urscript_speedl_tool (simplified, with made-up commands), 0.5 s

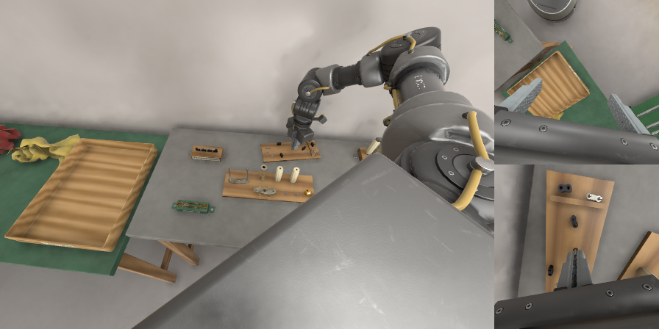R 202 649 551, 0 100 0, 44 0 -90, 3. L -573 257 83, 0 100 0, -82 0 -57, 110. Head -35 55. Camera 701, 0 82 57, 100 0 0

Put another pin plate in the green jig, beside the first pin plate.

right: speedl(in_tool([-0.168, 0.018, -0.112, 0.00, -0.01, 0.20]), a=5)
right: rq_move(255)
left: speedl(in_tool([0.000, 0.000, 0.000, 0.00, 0.00, 0.00]), a=5)
left: rq_move(0)
set_head([0.00, 0.00])
